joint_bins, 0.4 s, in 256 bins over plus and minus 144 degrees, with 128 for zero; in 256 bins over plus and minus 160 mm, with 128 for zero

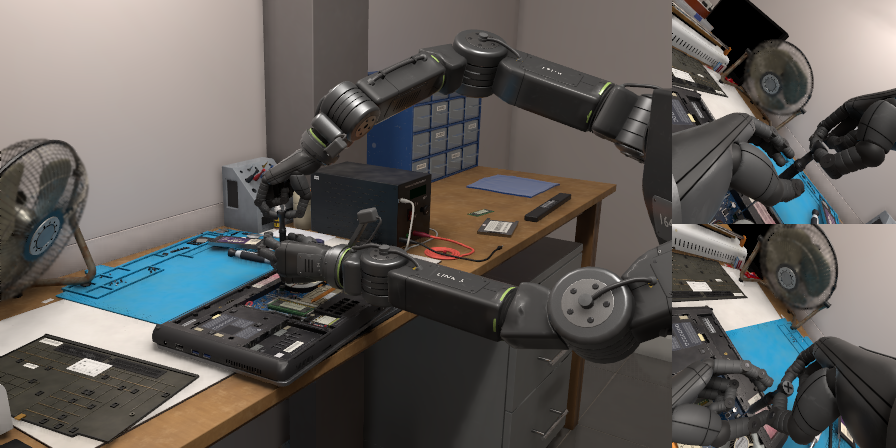R joints 116 38 -123 84 75 -54 71, 662 -243 137, 6 4 -100, 96 -28 5, 3, tips 15 28 89, 15 48 91, 5 38 53, -9 36 47, -18 35 43. L joints 55 -12 -57 48 -46 -9 174, 662 -235 110, 23 -97 0, -97 -23 0, 23, tips 13 -22 105, 20 -57 106, 5 -57 105, -8 -34 55, -18 -33 50. Torso joints 565. Camera 730 846 450, -14 -95 -28, -99 14 0

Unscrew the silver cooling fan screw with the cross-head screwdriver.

127 111 119 110 144 109 154 0 128 128 128 128 128 128 128 128 128 128 128 128 128 128 128 128 128 128 128 128 128 128 73 128 128 128 128 128 128 128 128 128 128 128 128 128 128 128 128
